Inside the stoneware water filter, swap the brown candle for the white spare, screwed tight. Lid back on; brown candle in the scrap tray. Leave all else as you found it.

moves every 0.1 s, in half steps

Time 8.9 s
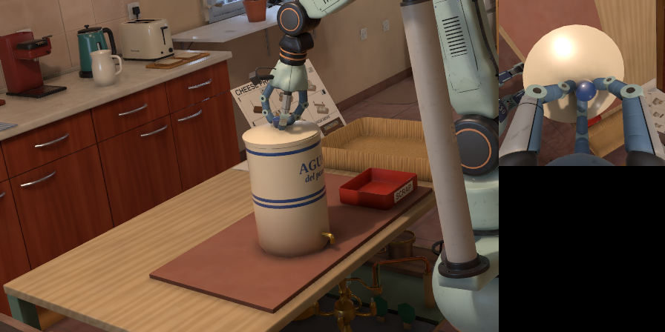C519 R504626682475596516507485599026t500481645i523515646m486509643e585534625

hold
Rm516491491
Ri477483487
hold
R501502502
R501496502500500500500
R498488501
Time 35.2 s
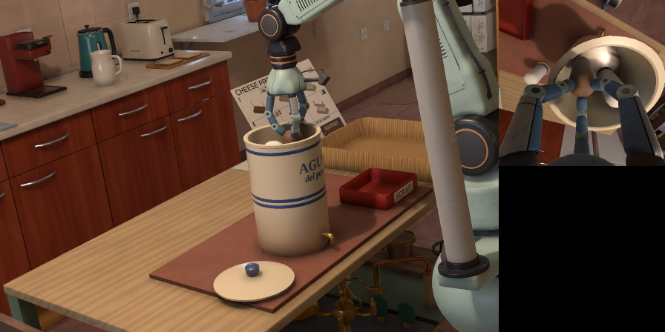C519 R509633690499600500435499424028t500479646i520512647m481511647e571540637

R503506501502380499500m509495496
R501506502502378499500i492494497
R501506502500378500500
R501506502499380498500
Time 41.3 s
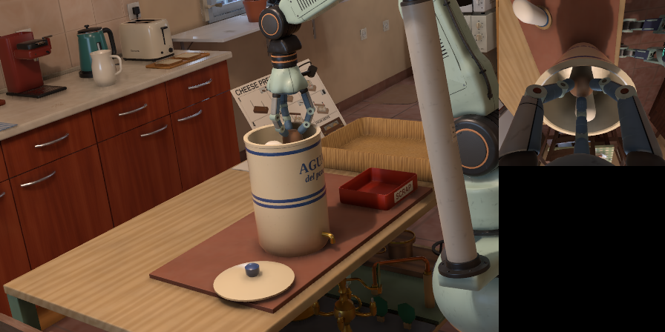C519 R509632690500600500525500403028t500478647i519511647m480511647e571540637

R495508498503498497500t500495499i502498498m500502498
R494508496t500494500i502499499
R496510495502500499500t500492500i505501499m496504500
R496512495503500497500t500493500i505503500m494503501
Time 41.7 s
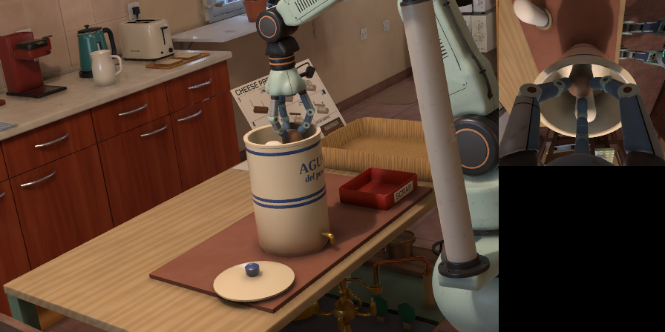C519 R509633689501600502525502403034t500472646i522510645m480512645e571540636

R496512495t500492500i507505500m492503501
R497514497t500497500i506506501m494502501
R498516501t500500501i505507502
hold
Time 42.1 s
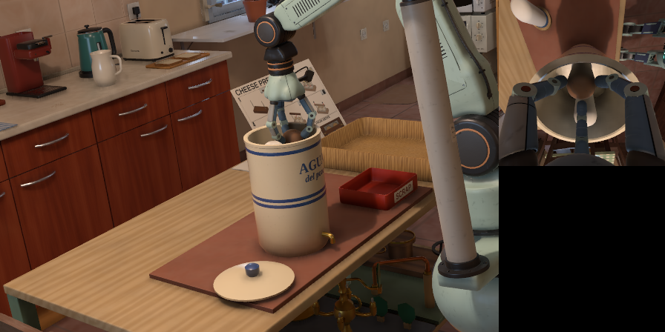C519 R508635689503600503525502403048t500466646i528514645m474515646e570540637

R500502500t500501500i499501501m502499500
Rt500507498i490495498m510494497
Rt500514495i482490494m518490493
Rt500519492i476486489m523487489
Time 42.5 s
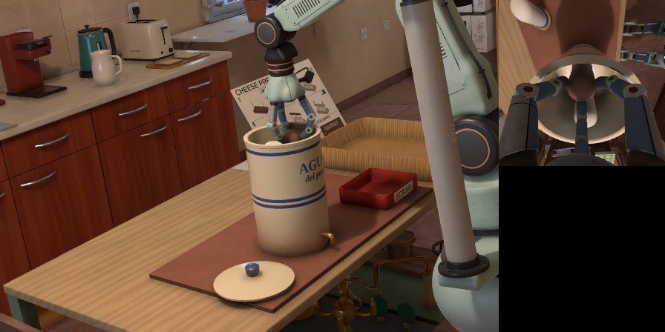C519 R508636689503600503525502403043t500469646i526516646m478513645e570540637

Rt500518493m518490491
Ri479485489
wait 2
R500498500
R500494500
R500490500
R500488500i480484489
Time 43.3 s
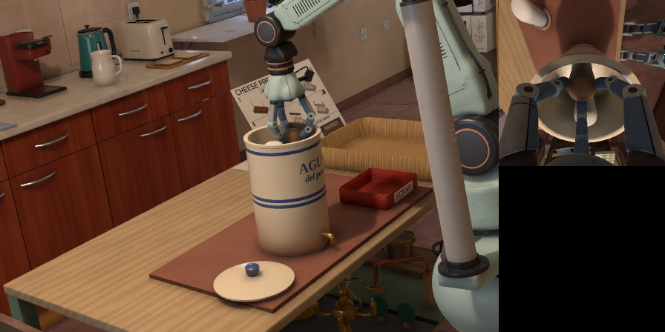C519 R508635689503600503525502403039t500470646i525516646m480511644e570540637

R500492500
R500494500
hold
hold
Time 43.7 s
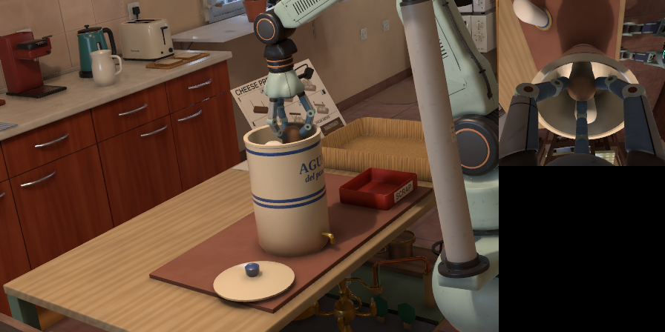C519 R508634689503600503525502403039t500470646i525515646m480511644e570540636

hold
R500476500
R502450499
R502426499i480483489
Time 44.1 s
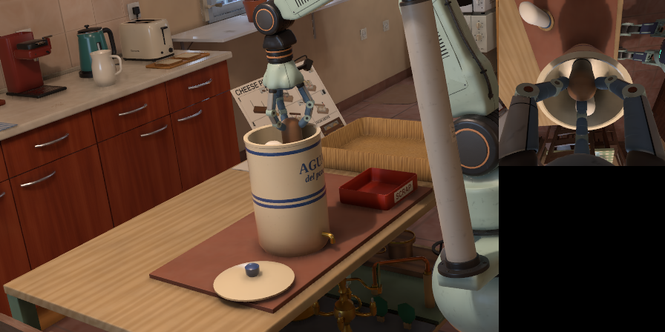C519 R508627689502600503525502403039t500470646i525515646m480511644e571539635

R500412500
R500404500
R502404499500500500500
R506402504
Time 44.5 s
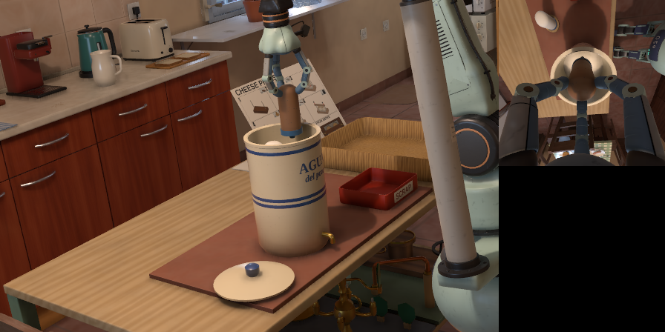C519 R508608689502600503525503403039t500470646i526515646m481511644e575538633

R516408513503504503500
R546440536509512507500
R577476561515518511500i480483489m515490492
R594502573520522514500
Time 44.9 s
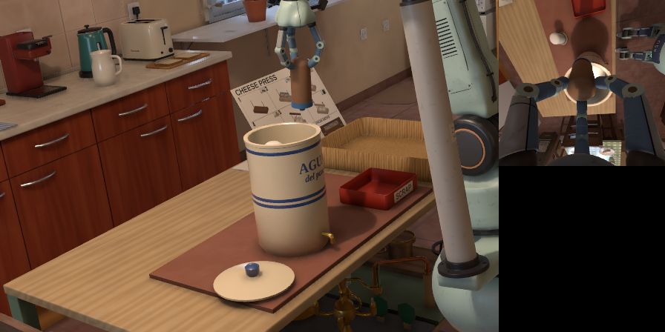C519 R520595699496599511515512402039t500470646i526515646m481511644e581536630

R594524573524522512500
R588548569528518513500
R582566565531514514500
R577580556532510511500
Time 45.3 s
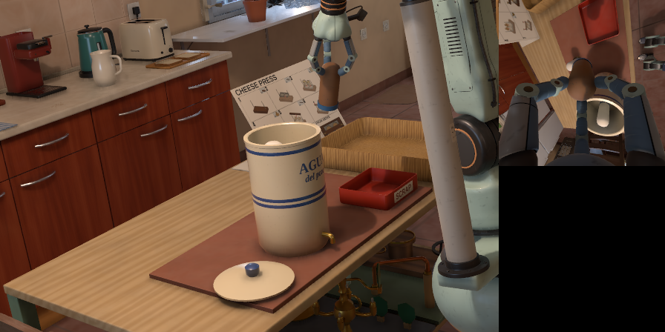C519 R537604713489595529502529404039t500470646i526514646m481511644e589534622

R571592552534508511500
R563598549536506510500
R561600547535506508500
R561602547537504507500
